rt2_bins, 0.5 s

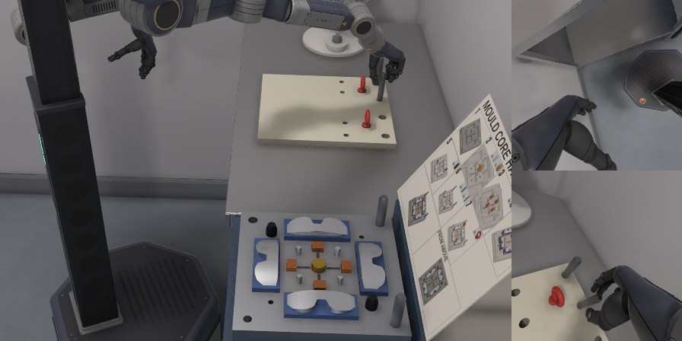R 740 -105 88, 0 0 -100, 100 9 0, 29, tips 15 25 124, 24 69 125, 6 69 125, -10 41 66, -22 39 59. L 117 258 63, -67 14 -73, -75 -9 66, 96, tips 15 12 123, 21 -106 124, 4 -106 125, -13 -107 122, -28 -104 102. Base. Camera -243 -1524 1087, 31 72 -62, 92 -39 1

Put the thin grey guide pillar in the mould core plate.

0 128 128 128 128 128 128 206 128 132 128 128 125 128 128 124 128 128 128 128 128 128 128 128 128 128 128 128 128 0 128 128 128 128 128 128 128 128 128 128 128 128 128 128 128 128 128 128
